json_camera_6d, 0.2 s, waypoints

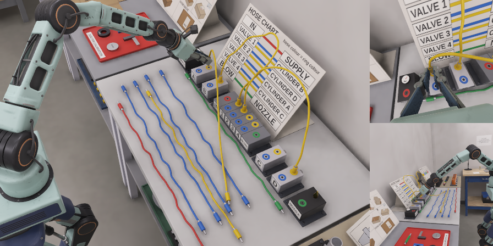R 78 -242 1550, 63 21 75, 45 68 -57, 12. Base. Camera 1121, 0 -65 -76
{"arm": {"position": [0.078, -0.242, 1.550], "rotation": [0.631, -0.700, -0.335, 0.453, 0.683, -0.573], "gripper": 0.012}, "base": [0.000, 0.000, 0.000]}

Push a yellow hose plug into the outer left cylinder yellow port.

{"arm": {"position": [0.079, -0.239, 1.555], "rotation": [0.625, -0.706, -0.333, 0.453, 0.675, -0.582], "gripper": 0.000}, "base": [0.000, 0.000, 0.000]}
